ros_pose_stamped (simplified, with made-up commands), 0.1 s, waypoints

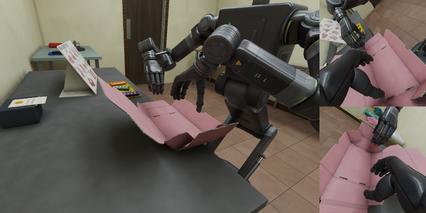R 374 -159 895, -1 20 -98, 33 93 19, 52, tips 15 13 124, 21 80 125, 4 81 125, -12 81 121, -27 83 109. L 389 58 926, 0 -1 -100, 15 99 -1, 88, tips 15 5 124, 21 -99 125, 4 -98 126, -12 -98 122, -27 -98 106. Base. Camera 763 412 1143, -52 -74 -43, -83 55 5
right_pose: {position: {x: 0.3738, y: -0.1592, z: 0.8951}, orientation: {x: -0.166, y: -0.981, z: -0.099, w: 0.022}}
right_gripper: {position: 0.0522}
right_thumb: {thumb_x: 0.0146, thumb_y: 0.0132, thumb_z: 0.1243}
right_index: {index_x: 0.0206, index_y: 0.0802, index_z: 0.1251}
right_middle: {middle_x: 0.0038, middle_y: 0.0807, middle_z: 0.1254}
right_ring: {ring_x: -0.0122, ring_y: 0.0813, ring_z: 0.1215}
right_little: {little_x: -0.0275, little_y: 0.0826, little_z: 0.1092}
left_pose: {position: {x: 0.3893, y: 0.0579, z: 0.9265}, orientation: {x: -0.073, y: -0.997, z: 0.004, w: 0.001}}
left_gripper: {position: 0.0880}
left_thumb: {thumb_x: 0.0150, thumb_y: 0.0045, thumb_z: 0.1243}
left_index: {index_x: 0.0213, index_y: -0.0985, index_z: 0.1250}
left_middle: {middle_x: 0.0041, middle_y: -0.0984, middle_z: 0.1256}
left_ring: {ring_x: -0.0124, ring_y: -0.0983, ring_z: 0.1218}
left_little: {little_x: -0.0273, little_y: -0.0977, little_z: 0.1058}
base: {forward: 0.0000, left: 0.0000, turn_left: 0.000}

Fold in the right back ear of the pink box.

right_pose: {position: {x: 0.3814, y: -0.2005, z: 0.8916}, orientation: {x: -0.208, y: -0.969, z: -0.133, w: 0.027}}
right_gripper: {position: 0.0536}
right_thumb: {thumb_x: 0.0146, thumb_y: 0.0133, thumb_z: 0.1241}
right_index: {index_x: 0.0206, index_y: 0.0804, index_z: 0.1251}
right_middle: {middle_x: 0.0038, middle_y: 0.0805, middle_z: 0.1253}
right_ring: {ring_x: -0.0123, ring_y: 0.0811, ring_z: 0.1214}
right_little: {little_x: -0.0274, little_y: 0.0831, little_z: 0.1090}
left_pose: {position: {x: 0.3881, y: 0.0407, z: 0.9020}, orientation: {x: -0.072, y: -0.997, z: 0.026, w: 0.003}}
left_gripper: {position: 0.0878}
left_thumb: {thumb_x: 0.0151, thumb_y: 0.0040, thumb_z: 0.1243}
left_middle: {middle_x: 0.0041, middle_y: -0.0986, middle_z: 0.1256}
left_ring: {ring_x: -0.0123, ring_y: -0.0979, ring_z: 0.1217}
left_little: {little_x: -0.0276, little_y: -0.0991, little_z: 0.1055}
base: {forward: -0.0005, left: -0.0001, turn_left: 0.001}
